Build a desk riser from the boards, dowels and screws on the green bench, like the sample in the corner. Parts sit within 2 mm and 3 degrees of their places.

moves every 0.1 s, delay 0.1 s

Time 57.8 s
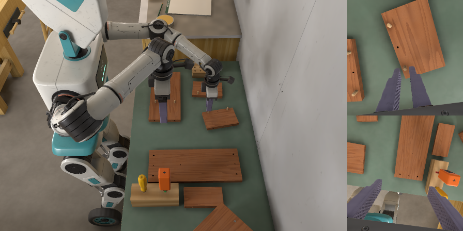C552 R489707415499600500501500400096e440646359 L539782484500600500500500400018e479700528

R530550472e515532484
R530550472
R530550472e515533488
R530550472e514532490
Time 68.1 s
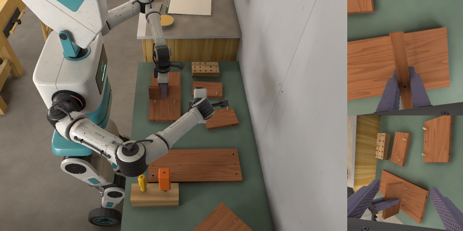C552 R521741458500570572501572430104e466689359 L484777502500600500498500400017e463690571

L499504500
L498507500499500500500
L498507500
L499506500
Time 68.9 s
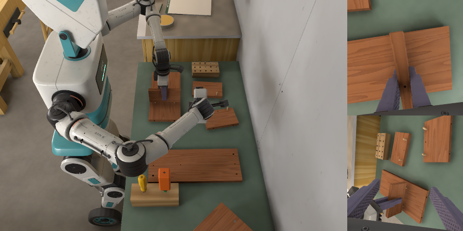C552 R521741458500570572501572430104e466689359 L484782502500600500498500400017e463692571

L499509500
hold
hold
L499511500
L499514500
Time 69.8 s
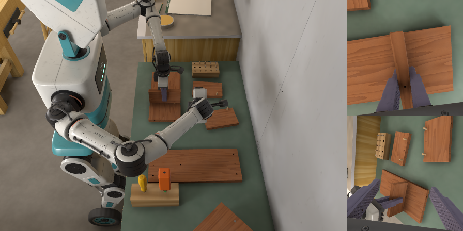C552 R521741458500570572501572430104e466689359 L484783502500600500498500400017e464693571

L499508501
L499502500
L499500500
hold
hold
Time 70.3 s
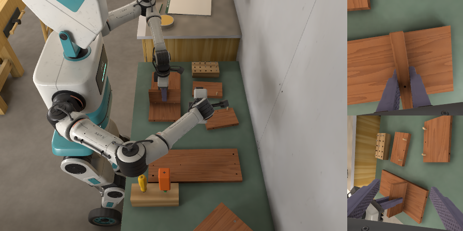C552 R521741458500570572501572430104e466689359 L484783502500600500498500400017e464693571

hold
L499494500
L500488498
L505486491500499500500
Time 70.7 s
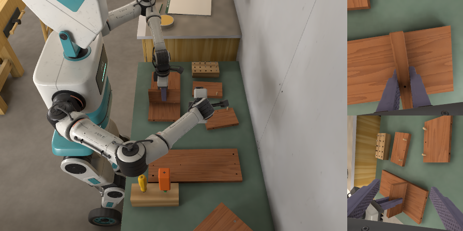C552 R521741458500570572501572430104e466689359 L483782501500600498498498400017e463693571

L508489485
L508500485502499499500
L505509491
L501510497e505501492
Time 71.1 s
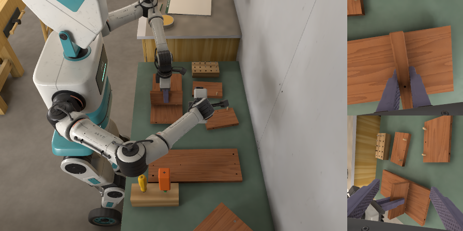C552 R521741458500570572501572430104e466689359 L486781496500600499500499400017e467692567

Re500499500 L500504499
L500501499
hold
hold
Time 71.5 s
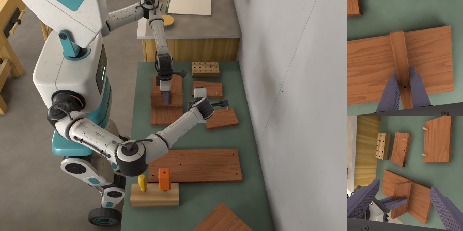C552 R521741458500570572501572430104e466689359 L486783496500600500500500400017e468692565

hold
R500500500500500500523 L500501500500500500514
hold
hold
hold
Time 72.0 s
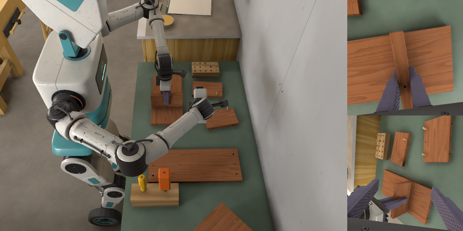C552 R521741458500570572501572430119e466689359 L486783496500600500500500400017e468692565

hold
hold
R501502500500500499500 L499499500
R505509503496500497500 L499491500
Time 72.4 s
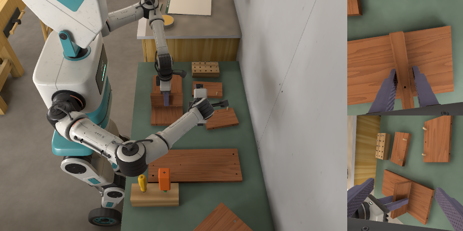C552 R521741458500570572501572430127e466689359 L487784496500600500500500400031e468693565

R510519508491500495500 L500482500
R518532514484499493500e518487534 L501472501
R524544518477499490500 L500466501
R528549521474499488500 L500469500
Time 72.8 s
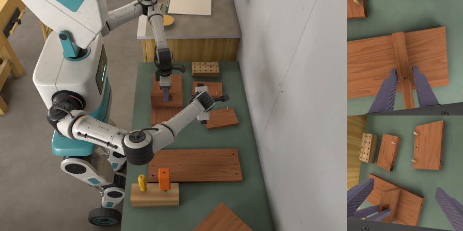C552 R527752462506582558508557418127e471686367 L487774496501600500500500400031e467689566

R529550520473498488500 L500476500
R529549519473498489500 L500483500
R527545518474498491500 L500489500
R521534514480498493500 L500495500
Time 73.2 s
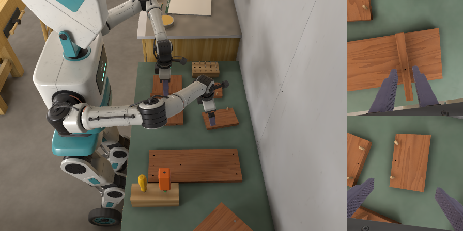C552 R540774471519596521517518403127e480685398 L486764496501600500500500400031e465684567

R514522509487499495500
R507511504493500497500
hold
R500500500500500499500
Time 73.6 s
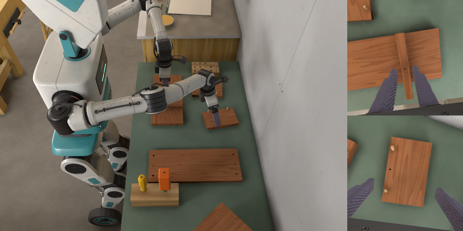C552 R545782475524597505519500402127e479693419 L486763496500600500500500400031e465683567

hold
hold
R501509500
R502518500
